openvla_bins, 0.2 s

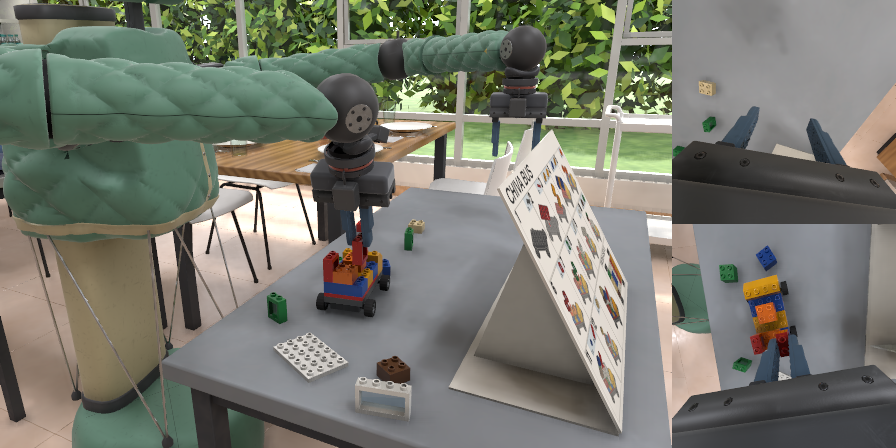R 36 19 805, 12 81 57, 95 9 -32, 14. L 382 -156 1134, 3 95 32, 94 8 -33, 67. Base. Camera 1154, -2 -95 -32

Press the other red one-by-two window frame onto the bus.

128 131 129 128 128 128 17 128 128 128 128 128 128 156 128 128 128
